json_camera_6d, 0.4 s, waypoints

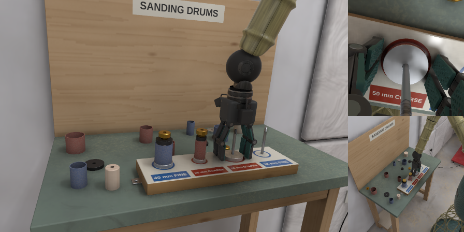R 162 98 701, -6 96 27, 96 -2 26, 69. Camera 1180, 5 -96 -27
{"arm": {"position": [0.162, 0.098, 0.701], "rotation": [-0.258, -0.272, 0.927, 0.965, -0.016, 0.263], "gripper": 0.069}}

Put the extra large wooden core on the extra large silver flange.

{"arm": {"position": [0.165, 0.062, 0.691], "rotation": [-0.258, -0.272, 0.927, 0.965, -0.016, 0.263], "gripper": 0.069}}
